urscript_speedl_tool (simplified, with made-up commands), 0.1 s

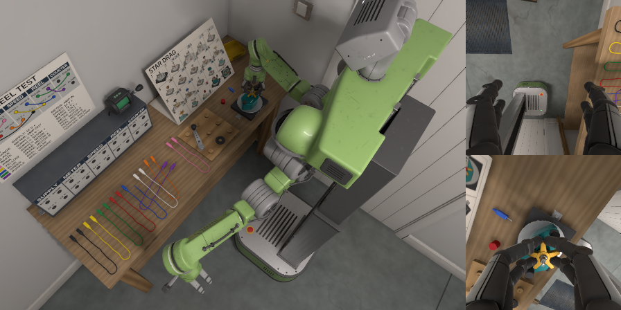R 147 1213 989, 0 100 0, 99 0 -12, 1, tips 19 -9 145, 18 8 145, -18 17 146, -18 -18 146. L -94 1119 166, 0 100 1, -79 -1 62, 126, tips 18 74 147, 18 -74 147, -18 -74 147, -18 74 147. Base. Camera 1309, 4 88 47, 100 -4 0

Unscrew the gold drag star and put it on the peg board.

right: speedl(in_tool([0.001, -0.025, 0.000, 0.02, 0.03, -2.14]), a=5)
right: rq_move(255)
right: set_thumb([0.000, 0.000, 0.000])
right: set_index([0.000, 0.000, 0.000])
right: set_middle([0.000, 0.000, 0.000])
right: set_ring([0.000, 0.000, 0.000])
left: speedl(in_tool([0.000, 0.000, 0.000, 0.00, 0.00, 0.00]), a=5)
left: rq_move(0)
left: set_thumb([0.000, 0.000, 0.000])
left: set_index([0.000, 0.000, 0.000])
left: set_middle([0.000, 0.000, 0.000])
left: set_ring([0.000, 0.000, 0.000])
set_base([0.000, 0.000, 0.00])
